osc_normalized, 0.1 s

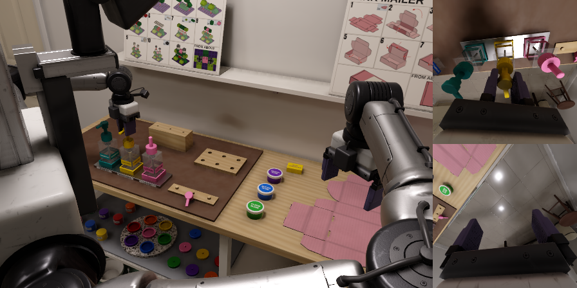R 560 -187 327, 0 0 -100, 0 -100 0, 94. L 326 518 184, 0 0 -100, 30 -95 0, 27. Base. Camera 70 -513 728, 44 74 -51, 87 -50 1

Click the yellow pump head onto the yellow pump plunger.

[0.000, 0.000, 0.000, 0.000, 0.000, 0.000, -1.00, 0.000, 0.000, 0.000, 0.000, 0.000, 0.000, 0.17, 0.000, 0.000, 0.000]
